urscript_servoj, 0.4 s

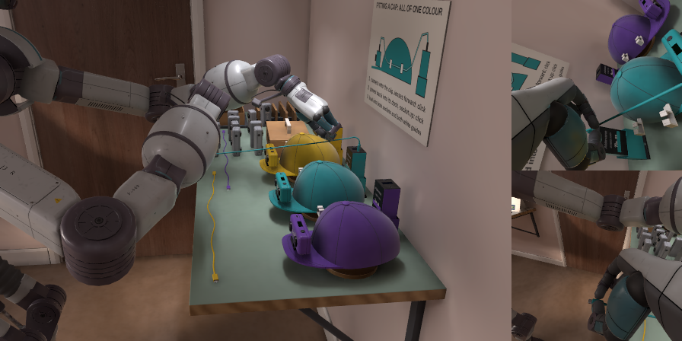R joints 93 30 -61 108 108 -81 -9, 525 69 140, -47 0 -88, -2 100 1, 0, tips 25 44 133, 27 71 136, 9 56 79. L joints 96 28 -49 79 58 -56 -39, 987 89 180, 57 10 -82, -38 91 -15, 0, tips 24 -45 134, 28 -70 136, 8 -54 93. Torso joints 402. Base. Camera 669 -1065 573, 9 92 -39, 100 -9 0
servoj([1.6269, 0.5287, -1.0733, 1.8911, 1.8764, -1.4099, -0.1553]) # right
rq_move(255) # right
set_thumb([0.025, 0.044, 0.133]) # right
set_index([0.027, 0.071, 0.136]) # right
set_middle([0.009, 0.056, 0.079]) # right
servoj([1.6677, 0.4851, -0.8546, 1.3795, 1.0187, -0.9842, -0.6746]) # left
rq_move(255) # left
set_thumb([0.024, -0.045, 0.134]) # left
set_index([0.028, -0.070, 0.136]) # left
set_middle([0.008, -0.054, 0.093]) # left
set_torso([0.402])
set_base([0.000, 0.000, 0.0000])

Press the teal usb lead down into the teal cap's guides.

servoj([1.5939, 0.5200, -1.0877, 1.8486, 1.8520, -1.4060, -0.2086]) # right
rq_move(254) # right
set_thumb([0.026, 0.050, 0.130]) # right
set_index([0.028, 0.066, 0.133]) # right
servoj([1.6335, 0.4588, -0.8617, 1.3065, 1.0221, -0.9303, -0.7283]) # left
set_thumb([0.024, -0.051, 0.134]) # left
set_index([0.029, -0.062, 0.135]) # left
set_base([0.000, 0.000, -0.0001])
